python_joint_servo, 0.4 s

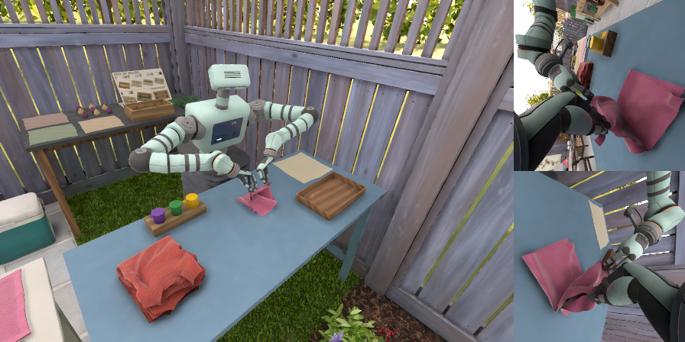R joints 74 79 -61 129 88 -41 -19, 490 -122 106, 49 9 -86, -5 100 8, 0, tips 10 45 103, 18 36 103, 1 44 106. L joints 102 53 -85 124 60 -48 29, 484 -24 105, 50 -5 -86, -1 100 -6, 0, tips 9 -37 105, 18 -38 104, 2 -44 107. Torso joints 141. Base. Camera 1177 -715 775, -63 57 -53, 65 76 4
right.servo_j([1.290, 1.370, -1.062, 2.251, 1.534, -0.712, -0.329])
right.gripper.move(0.000)
right.move_thumb(0.010, 0.045, 0.103)
right.move_index(0.018, 0.036, 0.103)
right.move_middle(0.001, 0.044, 0.106)
left.servo_j([1.772, 0.920, -1.491, 2.160, 1.042, -0.838, 0.513])
left.gripper.move(0.000)
left.move_thumb(0.009, -0.037, 0.105)
left.move_index(0.018, -0.038, 0.104)
left.move_middle(0.002, -0.044, 0.107)
torso.move(0.141)
base.move(0.000, 0.000, 0.000)

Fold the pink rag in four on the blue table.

right.servo_j([1.273, 1.371, -1.060, 2.269, 1.487, -0.705, -0.304])
right.move_thumb(0.015, 0.064, 0.092)
right.move_index(0.015, 0.023, 0.095)
right.move_middle(0.004, 0.034, 0.101)
left.servo_j([1.754, 0.916, -1.487, 2.178, 1.004, -0.866, 0.538])
left.move_thumb(0.016, -0.064, 0.092)
left.move_index(0.015, -0.023, 0.095)
left.move_middle(0.005, -0.030, 0.100)
